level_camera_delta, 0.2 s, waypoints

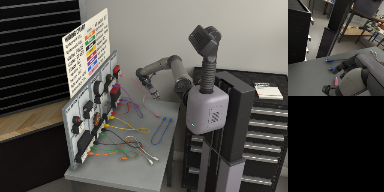R 88 1009 1776, 41 90 14, 34 0 -94, 17, tips 12 18 105, 13 60 105, 6 37 62, -8 33 55. Base. Camera 1122, 0 49 87, 100 1 0

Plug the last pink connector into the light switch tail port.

R487530479499582483499t500500500i500501500m500500500r500500500 B500500501
